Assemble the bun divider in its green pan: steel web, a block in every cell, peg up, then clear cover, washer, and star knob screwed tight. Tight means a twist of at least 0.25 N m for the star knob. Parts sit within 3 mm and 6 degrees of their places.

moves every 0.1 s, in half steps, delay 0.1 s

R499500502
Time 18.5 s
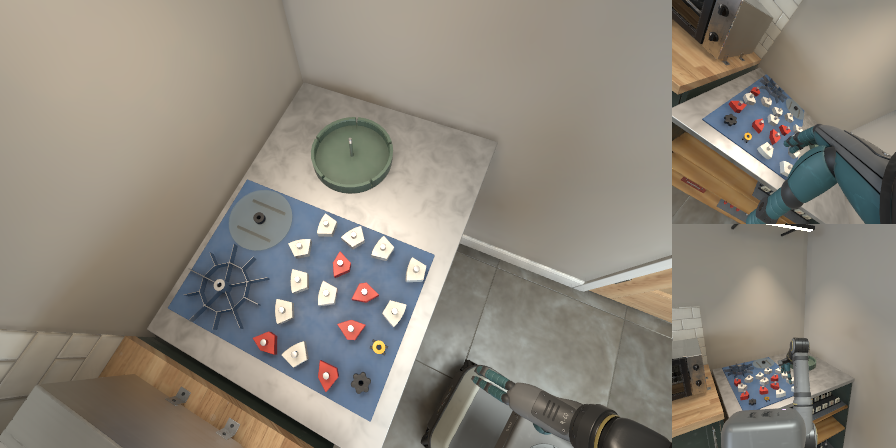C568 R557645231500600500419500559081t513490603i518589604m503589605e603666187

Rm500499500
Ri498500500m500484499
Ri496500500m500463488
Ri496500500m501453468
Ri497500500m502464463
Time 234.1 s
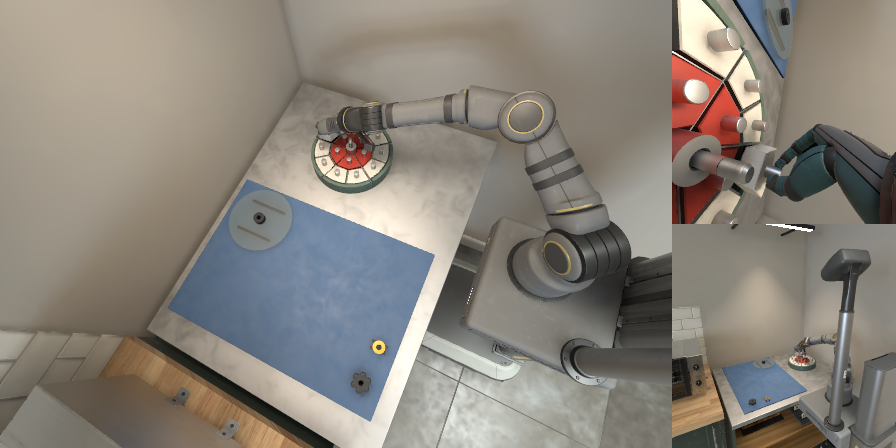C568 R480690400488573567401498484005t513526604i514550605m505537558e581629348

R502504501508502502500
R502508501515502507500
R500510500515502507500
R500512500
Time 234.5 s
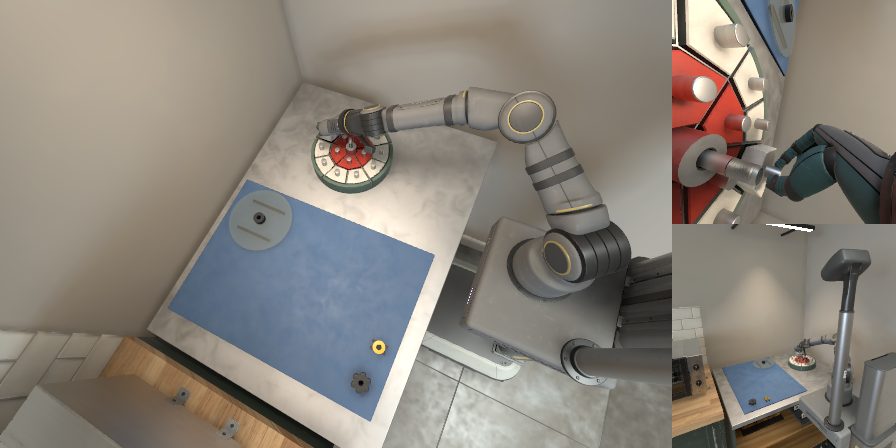C568 R480691400487570571401497485005t513526604i514550605m505537558e581629348

R500512500
R500514500
R500514500
R500514500496500499500
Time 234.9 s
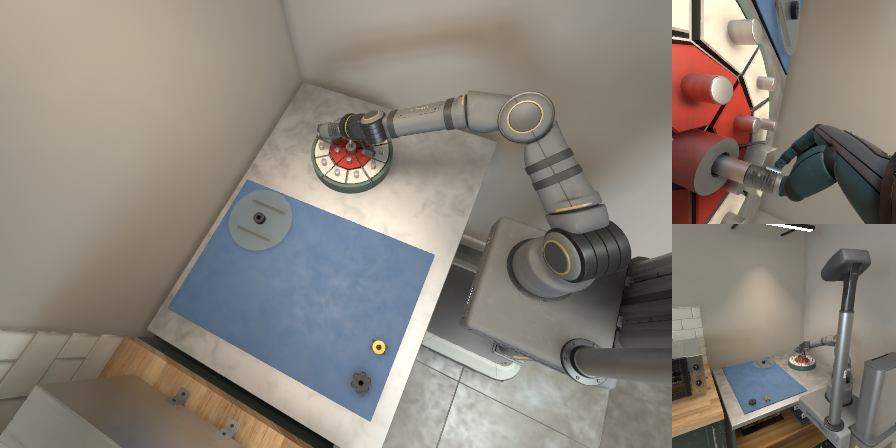C568 R480693400486568572401495485005t513526604i514550605m505537558e582631349

R501514498488500498500
R501514498482500496500
R501512503480500498500
R499510502478500497500
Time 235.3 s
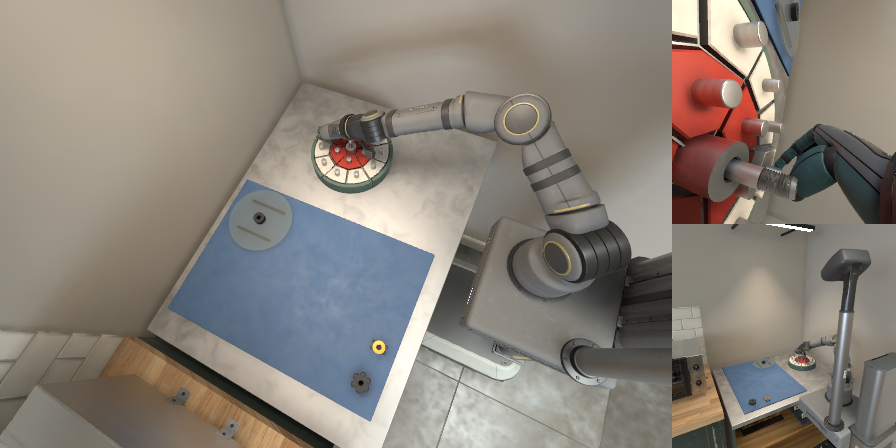C568 R480696400487572568401496486005t513526604i514550605m505537558e580631349

R501508504480500498500
R499508502480498498500
hold
R500504500
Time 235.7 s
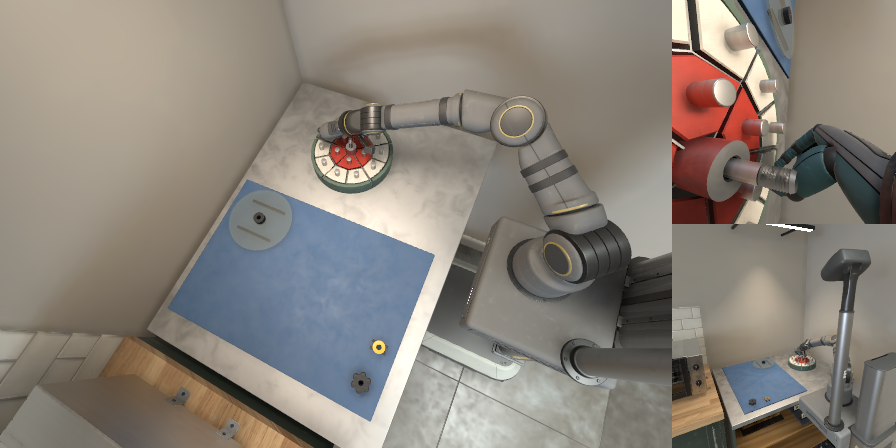C568 R480698400488580559401496486005t513526604i514550605m505537558e579632348

hold
Rt502504500
R500498500
R500498500502500501500
hold
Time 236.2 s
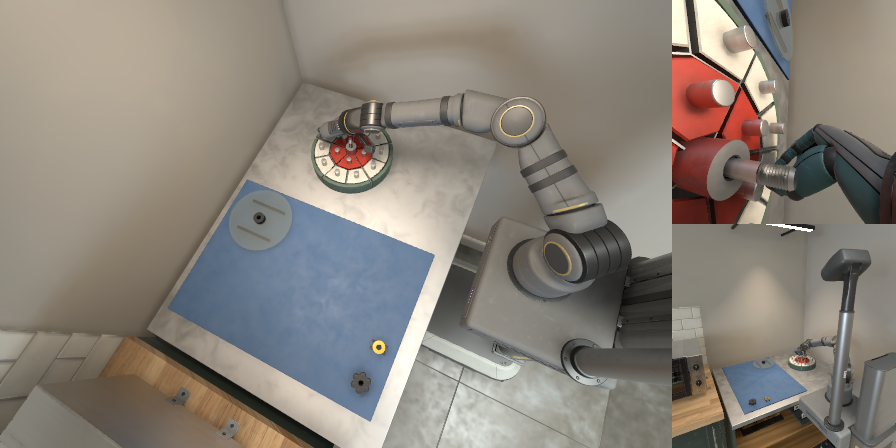C568 R480698400488581558401496485004t513526605i514550605m505537558e579634349

hold
R500500500
hold
Rt501503499i500497499
